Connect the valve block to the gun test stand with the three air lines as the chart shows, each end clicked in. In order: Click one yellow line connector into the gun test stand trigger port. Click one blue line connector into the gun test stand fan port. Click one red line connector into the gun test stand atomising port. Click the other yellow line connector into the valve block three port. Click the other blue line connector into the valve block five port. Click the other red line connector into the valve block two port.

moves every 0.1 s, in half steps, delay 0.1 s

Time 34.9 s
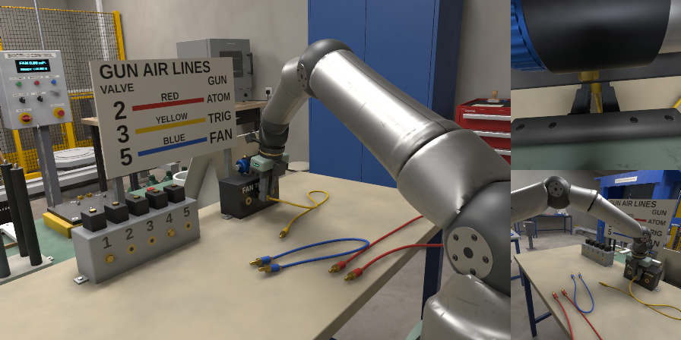C515 R502591509486598513567500574014e530502418

R505500496499500498516
hold
hold
hold
R499498498
R503484497
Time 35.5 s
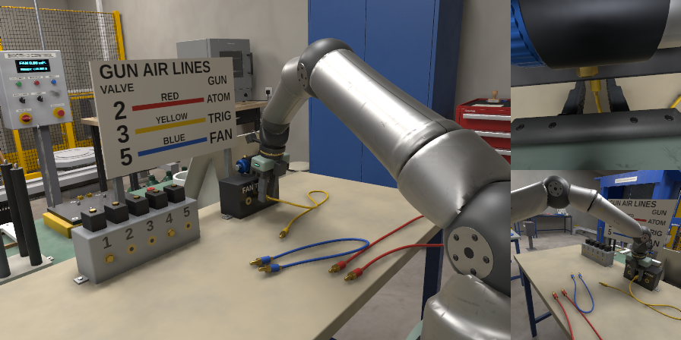C515 R503591508486598513567500574030e530502418

R505468490
R506454464500490500500
R504450437501478502500
R501464406501462502500
R495488384498450501500e518418440
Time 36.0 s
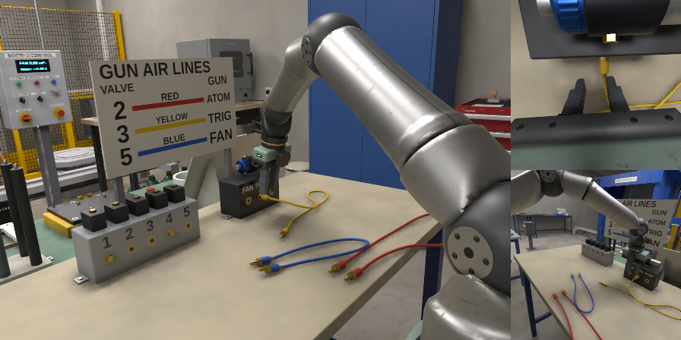C515 R504582501485598512561500579030e532490412

R494498376497440499500
R494500376500434500500
R497500377500434500500
R495502378498434501500
R493506381498438501500
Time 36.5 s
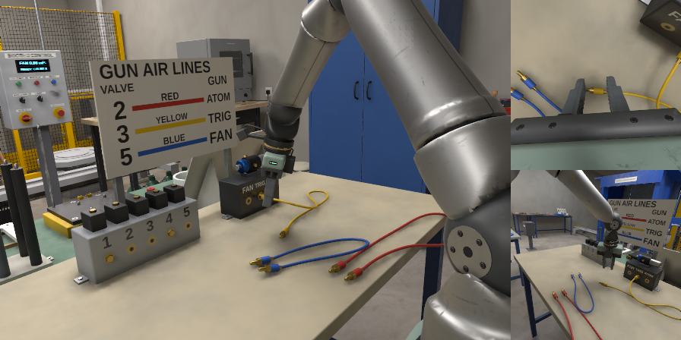C515 R503580468480598503510499600030e539471396

R496512388498446501500
R498522404498458501500
R498530428498470501500
R498528454498482501500
R498522473500490500500
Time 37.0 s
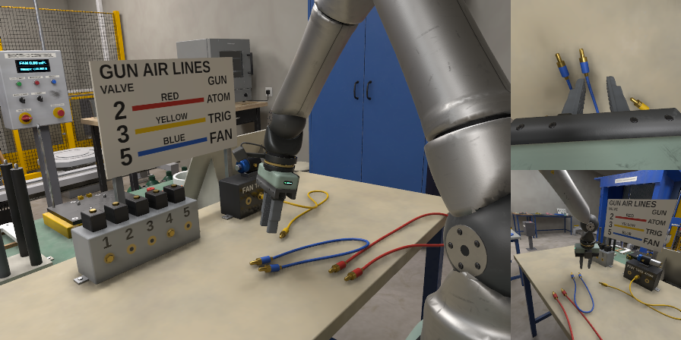C515 R502586439480598493463500593030e544464387

R501512487499496498500
hold
hold
hold
R496518500499498503500
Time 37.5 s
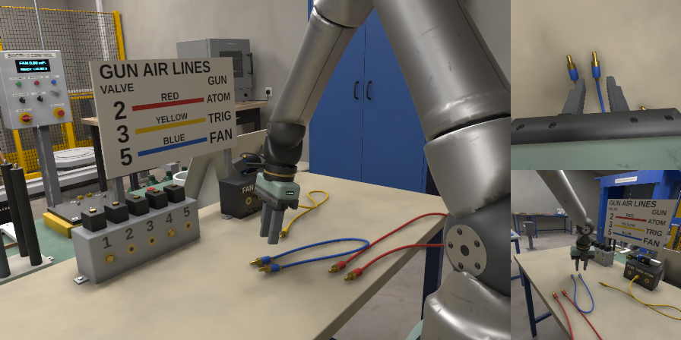C515 R502588436481598492460500592030e543464388

R493536498
R492544497
R492544495500498500500
R492536497
R496524500
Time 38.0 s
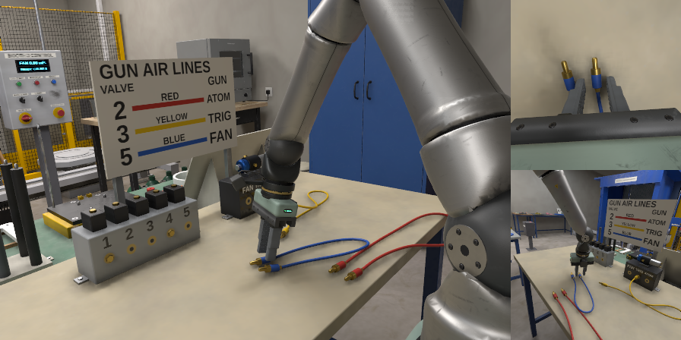C515 R500598435480598491459500591030e541469394

R499512498
R500504500
hold
hold
R500500500500500500470
hold
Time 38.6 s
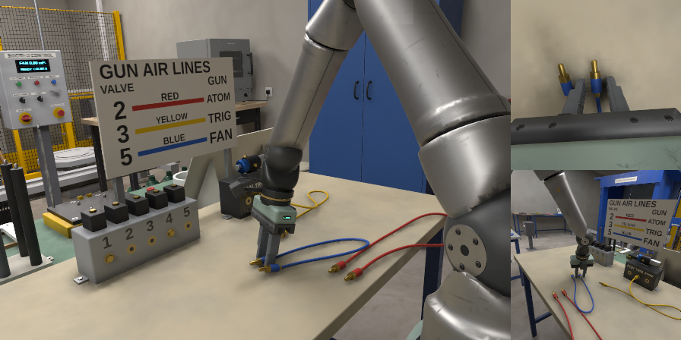C515 R500600435480598491459500591019e541470395

hold
hold
R501490502
R500476504
R500452513500508500500
